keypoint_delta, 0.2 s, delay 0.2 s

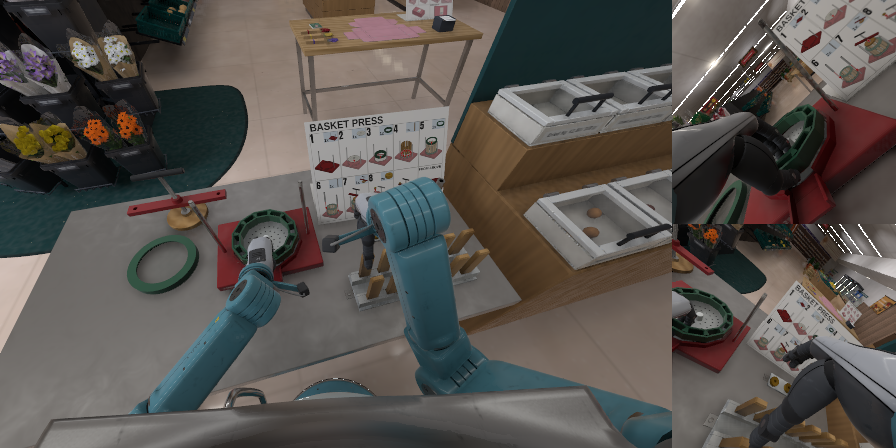R 57 403 274, 0 100 0, -5 0 100, 96, tips 15 -12 123, 24 105 124, 6 106 125. L -173 559 310, -11 94 33, 26 34 -90, 19, tips 15 -29 124, 24 -63 126, 7 -64 126. Base. Head -3 53. Camera 625, 0 80 60, 100 0 0

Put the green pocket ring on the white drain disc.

R500500500t500500500i499500500m499500500 L501510499495494516503504488t503475491i498516494m499514493
